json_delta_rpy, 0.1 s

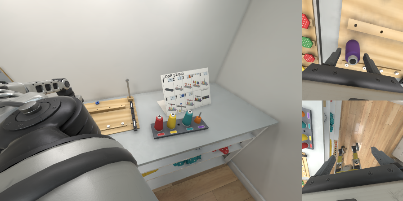R 374 -152 391, 0 0 -100, 0 -100 0, 110. L 41 719 91, 0 0 -100, 89 -45 0, 68. Base. Head 49 38. Camera 96 66 554, 51 60 -62, 76 -65 0

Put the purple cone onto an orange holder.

{"left": {"grip": 0.34}}
